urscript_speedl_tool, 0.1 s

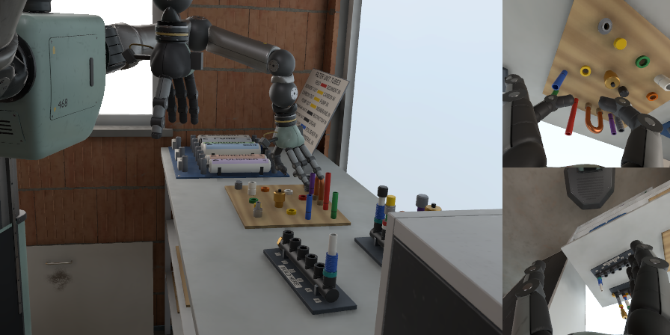R -140 212 1059, 0 100 0, 20 0 98, 126, tips 0 -75 145, 23 74 147, 0 74 147, -23 74 147. L 129 450 1562, 14 99 4, -59 5 81, 33, tips 0 27 128, 23 -96 135, 0 -24 130, -23 -102 129. Base. Camera 573, 1 27 96, 100 -4 0

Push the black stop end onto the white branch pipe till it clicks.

speedl(in_tool([0.000, 0.000, 0.000, 0.00, 0.00, 0.00]), a=5) # right
rq_move(0) # right
set_thumb([0.000, 0.000, 0.000]) # right
set_index([0.000, 0.000, 0.000]) # right
set_middle([0.000, 0.000, 0.000]) # right
set_ring([0.000, 0.000, 0.000]) # right
speedl(in_tool([-0.110, 0.195, 0.080, -0.07, -0.03, -0.37]), a=5) # left
rq_move(187) # left
set_thumb([0.000, 0.000, 0.000]) # left
set_index([0.000, 0.000, 0.000]) # left
set_middle([0.000, 0.000, 0.000]) # left
set_ring([0.000, 0.000, 0.000]) # left
set_base([0.000, 0.000, 0.00])
